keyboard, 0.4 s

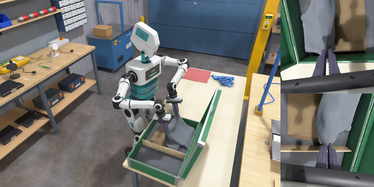R 157 1156 1133, 26 96 -12, 86 -28 -43, 4. L 263 1157 1340, 19 95 -26, -86 29 43, 8. Base. Camera 1319, -2 57 82, 100 4 0

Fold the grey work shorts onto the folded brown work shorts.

R> a20 f13 w9 j1 x2 L> a20 f12 w10 j1 x3
